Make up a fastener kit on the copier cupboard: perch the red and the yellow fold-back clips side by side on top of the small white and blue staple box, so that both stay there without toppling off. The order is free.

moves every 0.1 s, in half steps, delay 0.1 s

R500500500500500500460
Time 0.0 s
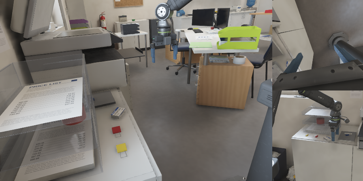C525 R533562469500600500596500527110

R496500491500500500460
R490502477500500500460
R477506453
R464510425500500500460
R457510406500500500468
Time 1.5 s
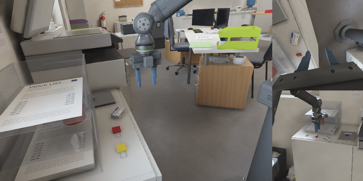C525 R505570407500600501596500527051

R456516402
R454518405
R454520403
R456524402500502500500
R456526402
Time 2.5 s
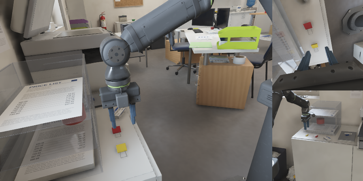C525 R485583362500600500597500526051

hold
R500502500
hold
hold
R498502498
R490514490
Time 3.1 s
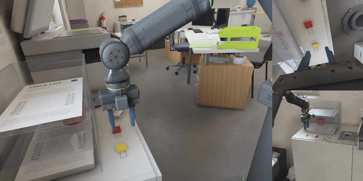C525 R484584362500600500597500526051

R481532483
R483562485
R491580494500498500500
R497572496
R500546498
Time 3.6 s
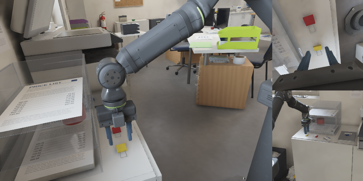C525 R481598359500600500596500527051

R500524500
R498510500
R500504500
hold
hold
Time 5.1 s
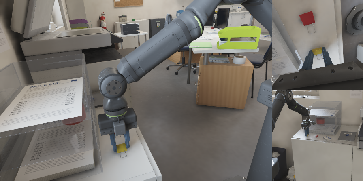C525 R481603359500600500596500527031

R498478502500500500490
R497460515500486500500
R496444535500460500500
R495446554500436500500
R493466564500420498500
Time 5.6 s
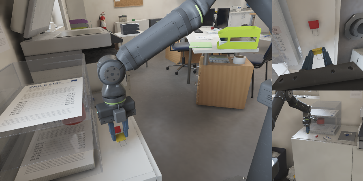C525 R480593364499600500589501546031

R492486568500412498500
R492496567500408500500
R491498565500406500500
R493500560500410500500
R493500560500408500500
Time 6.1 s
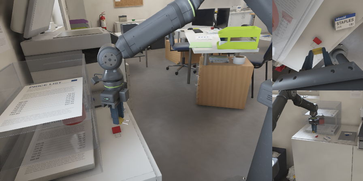C525 R478590383500600499518501598031

R493500562502408500500
R493500562502408500500
R493500564500408500500
R492502567500410500500
R490502571500410500500
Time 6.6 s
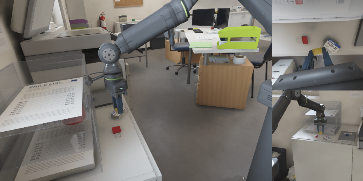C525 R476590401500600500437500578031

R492506567500420500500
R493512564500432500500
R494514546500454502500
R496512525500478502500
R499510506500494500500
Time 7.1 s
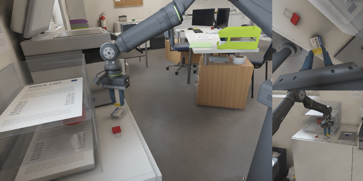C525 R474592414500600500407500537031

hold
hold
R500500500
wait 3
R500508500
R500516500500498500500
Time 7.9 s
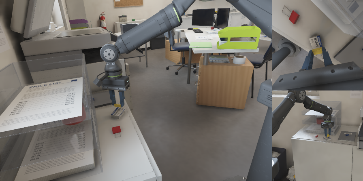C525 R474594415500600500407500536031

R500522502
R500522502
R500516500
R500508498
hold
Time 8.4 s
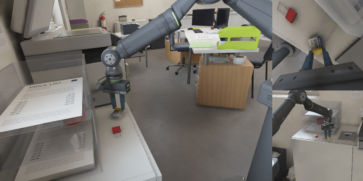C525 R474598415500600500406500535031

R500502500
hold
hold
R502502500500500500520
hold
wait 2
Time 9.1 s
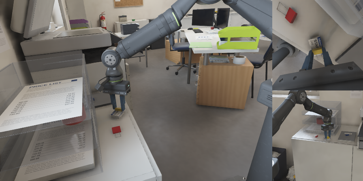C525 R475599415500600500406500535043

hold
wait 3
R500484498
R500468488500496500500
R500458453500478500500
R500460419500458500500
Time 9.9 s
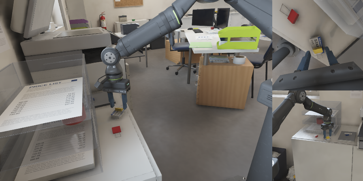C525 R475595413500600500406500533051

R498472397500440500500
R500494396500432500500
R499508405500440500500
R499516425500456500500
R500518453500474500500
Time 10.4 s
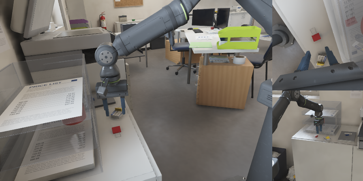C525 R474591387500600500402500481051

R501514484
R499508496498498500500
R500504498
hold
hold
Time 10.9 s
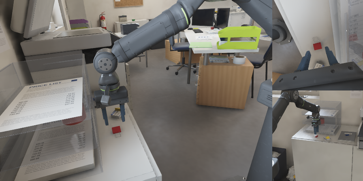C525 R474594383500600500404500473051

R500516500
R500532498
R500540498
R500536500
R500524500
R500512500
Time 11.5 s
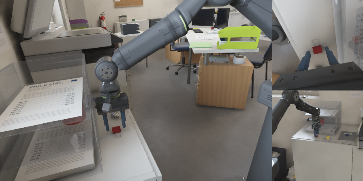C525 R474602383500600500404500473051

R500504500
hold
hold
R500500500
hold
hold
R500500500500500500473
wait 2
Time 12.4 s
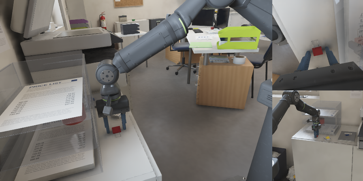C525 R474603383500600500404500473051

hold
hold
hold
R500492500
R500476502500500500490
R499458516500512500500
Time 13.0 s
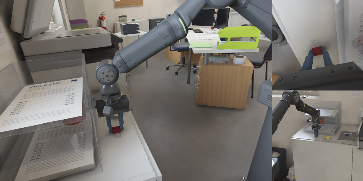C525 R474602383500600500404500473031

R496440543500532500500
R494444568500552500500
R493468587500566498500
R494496589500566498500
R494510578502554500500
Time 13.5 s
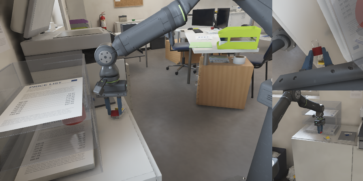C525 R473591396500600499400500508031

R496514558502536500500
R497514531500516500500
R499510508500504500500
R500506502
hold
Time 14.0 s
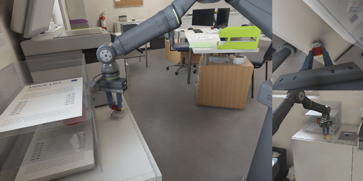C525 R472593409500600500407500536031

hold
hold
R500510500
R500518500
R500524500
R498522500
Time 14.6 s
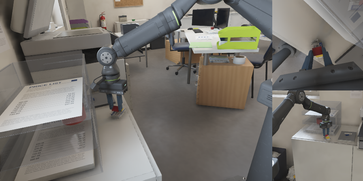C525 R472596409500600500407500536031

R498514500
R500506500
R500504500
hold
hold
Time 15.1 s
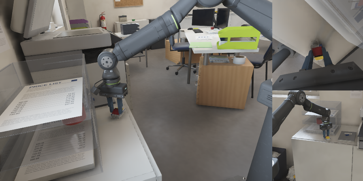C525 R472599409500600500407500536031

R502502500500500500520
hold
hold
R500502500
hold
hold
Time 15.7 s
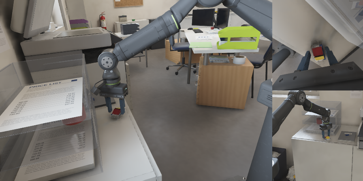C525 R472599409500600500407500536051

R500492500
R500480500
R508456501
R520430500
R536418500
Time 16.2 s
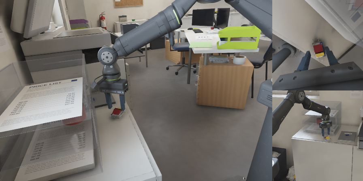C525 R474592409500600500407500536051

R555424498
R564436497
R562452497
R549472499
R529486501
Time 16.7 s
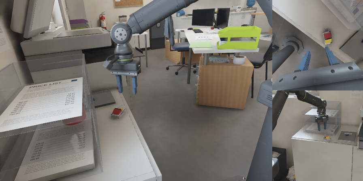C525 R488575408500600500407500536051

R512494500
R506498499
hold
R500500500
hold
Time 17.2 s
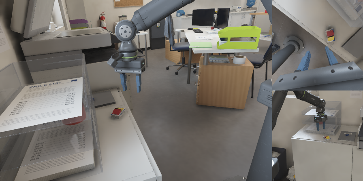C525 R491574408500600500407500536051

hold
hold
hold
hold
hold
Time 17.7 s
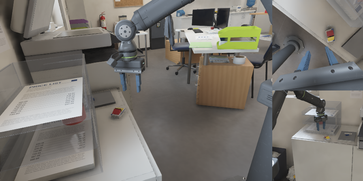C525 R491574408500600500407500536051

hold
hold
hold
hold
hold
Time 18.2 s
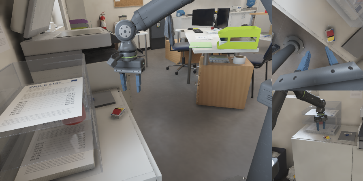C525 R491574408500600500407500536051

done
